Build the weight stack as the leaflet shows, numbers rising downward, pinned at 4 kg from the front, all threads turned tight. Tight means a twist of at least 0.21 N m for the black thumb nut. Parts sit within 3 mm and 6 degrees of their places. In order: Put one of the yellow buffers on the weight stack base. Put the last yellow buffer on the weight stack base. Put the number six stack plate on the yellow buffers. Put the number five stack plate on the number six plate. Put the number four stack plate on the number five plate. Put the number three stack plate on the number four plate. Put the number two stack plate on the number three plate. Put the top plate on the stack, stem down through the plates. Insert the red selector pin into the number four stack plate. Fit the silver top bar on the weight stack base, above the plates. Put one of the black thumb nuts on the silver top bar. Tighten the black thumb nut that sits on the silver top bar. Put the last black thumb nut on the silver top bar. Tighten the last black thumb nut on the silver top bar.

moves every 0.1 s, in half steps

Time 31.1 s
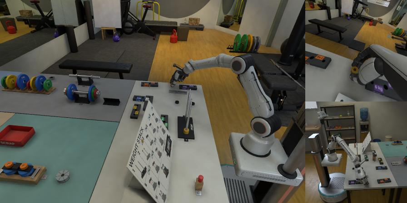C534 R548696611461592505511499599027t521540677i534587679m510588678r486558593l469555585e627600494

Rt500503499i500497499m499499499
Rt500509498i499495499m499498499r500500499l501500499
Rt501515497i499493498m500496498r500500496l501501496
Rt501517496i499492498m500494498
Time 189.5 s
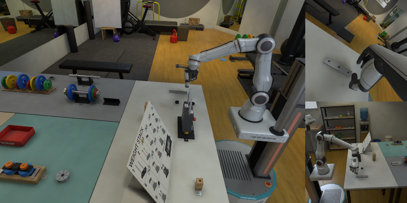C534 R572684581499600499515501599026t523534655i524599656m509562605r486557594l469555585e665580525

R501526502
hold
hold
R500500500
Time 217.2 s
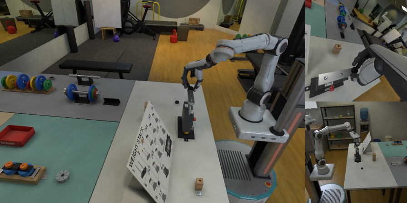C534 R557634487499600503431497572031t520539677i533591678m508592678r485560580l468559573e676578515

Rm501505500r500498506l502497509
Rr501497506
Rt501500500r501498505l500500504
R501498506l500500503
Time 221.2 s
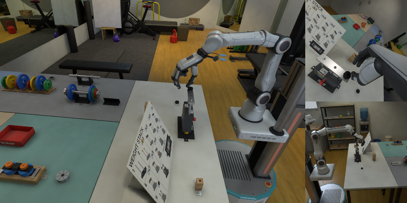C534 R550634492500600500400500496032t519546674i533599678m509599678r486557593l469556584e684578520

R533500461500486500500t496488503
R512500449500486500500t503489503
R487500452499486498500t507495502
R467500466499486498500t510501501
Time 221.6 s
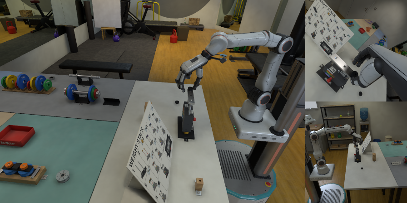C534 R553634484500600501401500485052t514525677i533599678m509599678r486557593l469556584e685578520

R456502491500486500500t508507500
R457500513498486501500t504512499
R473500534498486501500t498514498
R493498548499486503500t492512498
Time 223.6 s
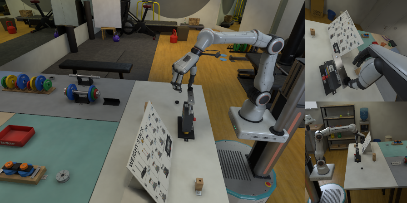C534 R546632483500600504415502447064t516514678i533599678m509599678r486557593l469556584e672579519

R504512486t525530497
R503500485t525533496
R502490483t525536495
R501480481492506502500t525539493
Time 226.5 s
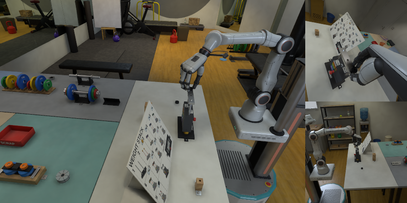C534 R558635488498600499415498448030t522540677i533591678m509592678r486557593l469556584e687578521

Rt500504500i500494500m500495500
Rt499504500i500494500m500495500
Rt499504500i500498500m500495500
Rt500499500i500499499m500494500
Rt500508498i499493498m499497498
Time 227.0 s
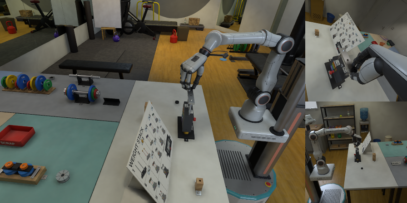C534 R558635488498600499415498448023t522542677i534587678m509586679r486557593l469556584e687578521

Rt502523493i498486496m499490495r500501497l501500497
Rt504537486i497480493m499484492r500500496l501501496
Rt505541484i496478492m499482492r500500496
Rr500500496l501501496
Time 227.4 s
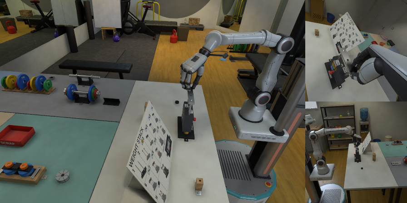C534 R558635488498600499415498448019t521545676i534585678m509585677r486557589l470557580e687578521

Rr500501496
Rr500501496l501501497
Rr500501496l500501497
R501500502498502501500
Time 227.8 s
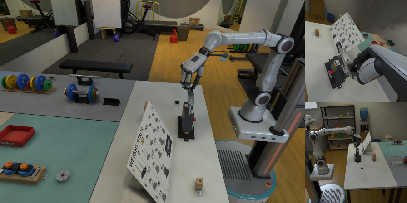C534 R558635488498600499415498448019t521545676i533586678m509585678r486558585l470558576e687578521

R501500502498506501500r500501496l500501497
R501500502501510502500
R501500502503520501500t505540484r500501497l500501497
R501500502500528500500
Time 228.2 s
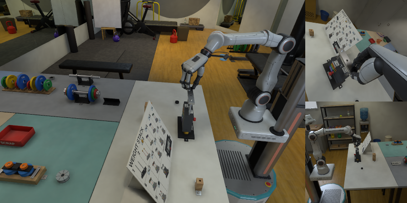C534 R558635488498600499409497458019t519545676i533585678m509586678r486559580l469559573e689578521

R501500502500534500500m499482491r499502499
R501500502501538502500
R501498502501538502500
R500498504502538499500t510540484m499480490r500501499
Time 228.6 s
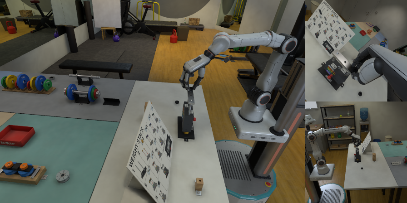C534 R558635487497600499401497485018t516546676i533583678m509587678r486560580l469560572e692578522

R500498504502538499500
R500498504501538502500
R500498504500538500500t513540484
R501498506502538499500
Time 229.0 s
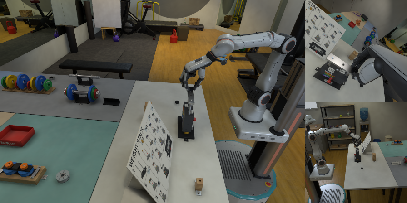C534 R558635487497600500401497513018t516546676i533582678m509588678r486561579l469560572e691578522

R501498506502538499500
R501498506502538499500
R501498506502536499500
R503498505502534499500t514539484i497483493m498478490
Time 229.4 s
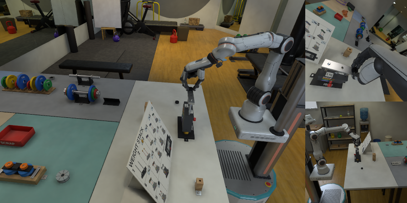C534 R558635487497600501408497539017t515546676i534581677m509588678r486561579l469560572e687578521

R504498507502526499500
R501498506499516498500
R501496506499508498500t517538484
hold
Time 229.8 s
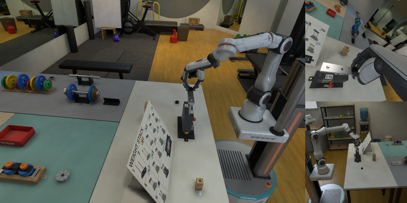C534 R558635487497600501412497547015t516547675i535580677m508587678r486561579l469560572e685578520

hold
R501498506502506499500
R501498506502512499500t518539484i495483493
R501496506500520500500
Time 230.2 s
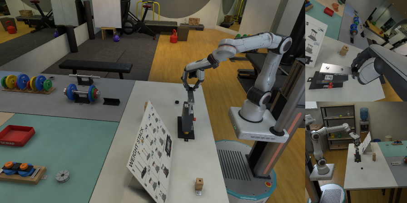C534 R558635487497600502414497552015t517547676i535581677m508587678r486561579l469560572e684578520

R501496506499526498500
R501498506499532498500
R501498506500534500500
R503496505502534499500
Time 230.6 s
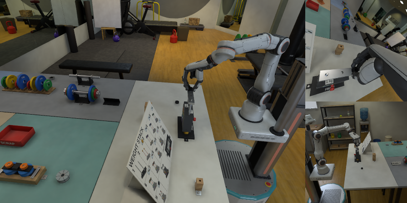C534 R558635487497600502427497569015t517547676i535580677m507587678r486561579l469560572e679578517

R503496505501532497500t519539484
R504498507499524498500m500478489
R504498507499516498500
hold
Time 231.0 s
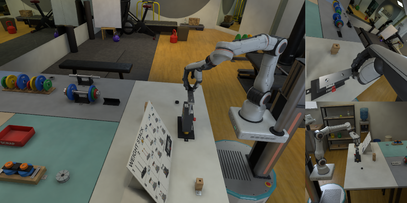C534 R557635487498600502437497578016t517547676i535580677m508587678r486561579l469560572e674579514

hold
Rt516530489i496487495m500482492
Rt506510498i499496499m500494498
Rt500499500i500501500m499500500
Rt500499500i500501500m499501500
Rt501499500i499502500m500502500
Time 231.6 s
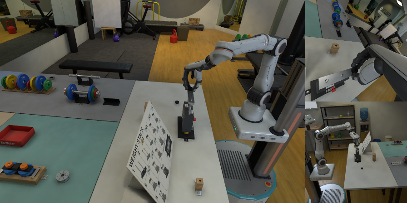C534 R557635487498600502438497578021t516544676i535582678m508589678r486561579l469560572e674579514

R505498504t501499500i499502500m500503500
Rt502496500i500507500m500505500r500499502l500499502
Rt504490500i499515500m500510500
Rt504490500i499517499r500497509l501497507
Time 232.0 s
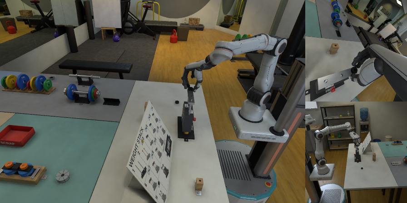C534 R558635488498600502438497579033t518539676i535590678m508595678r486560581l468559573e673579514

Rt503495501i499510500m501504500r500498506l501498504
R503500501500500500500t501499500i499502500l501498508
Rr500500503
R501498502i500498501l501499506
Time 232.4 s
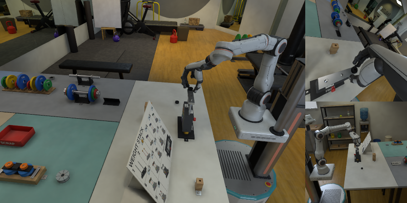C534 R558635487498600502438497579044t521534676i533600678m509599678r486558589l469556582e673579514

Ri500499500r500500503
Rr500500503
Rr500500503
hold
R502496503t501499500i500501500m500501499r500499502
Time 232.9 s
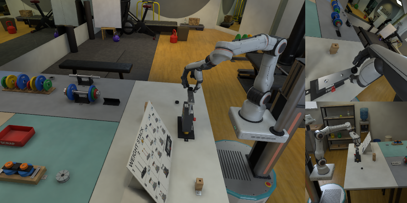C534 R558635487499600502438497579044t521534676i533599678m509599678r486558593l470555585e673579514

R502486503
R502472503m500501500r500500501
R501452506500498500500i500501500
R500442516499494498500
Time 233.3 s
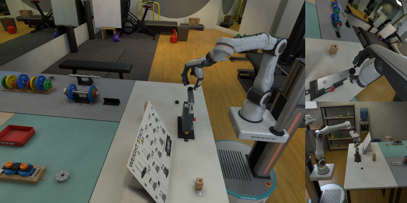C534 R558629488498600502438497578046t522533676i534600678m509600678r486557594l470555585e673579514

R496464550496482498500
R492500583495470496500
R494526598494466497500
R497542596493466499500
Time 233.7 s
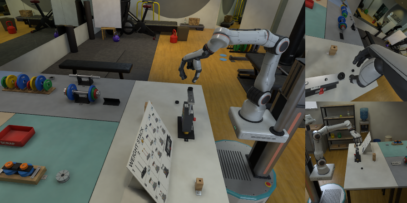C534 R556627503502600499424502565046t522533676i534600678m509600678r486557594l470555585e680578519

R501548594494466501500
R502552593494466501500
R503556590495464503500
R504558588496464505500
